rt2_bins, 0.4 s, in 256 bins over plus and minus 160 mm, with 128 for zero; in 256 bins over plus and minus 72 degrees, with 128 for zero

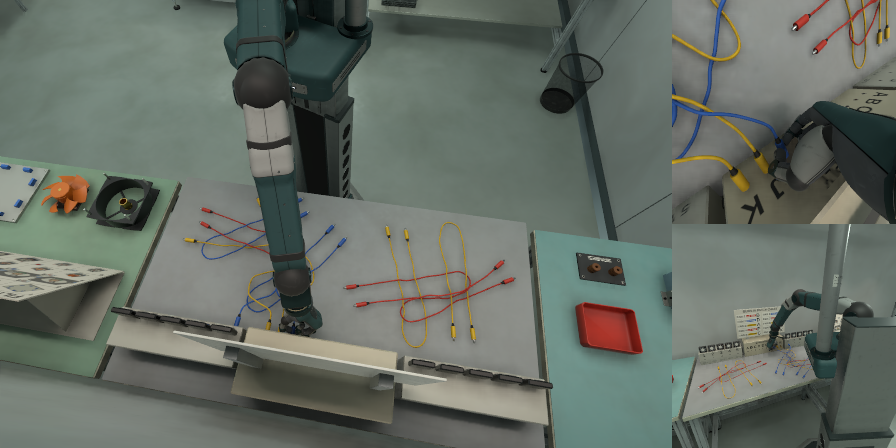R 623 359 45, 62 -29 -73, -32 75 -58, 3, tips 19 33 106, 19 58 109, 6 45 63. Base. Camera 683 533 943, -38 -22 -90, -48 88 -1

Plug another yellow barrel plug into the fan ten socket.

0 128 128 128 128 128 128 233 127 128 128 127 132 128 128 126 135 128 128 128
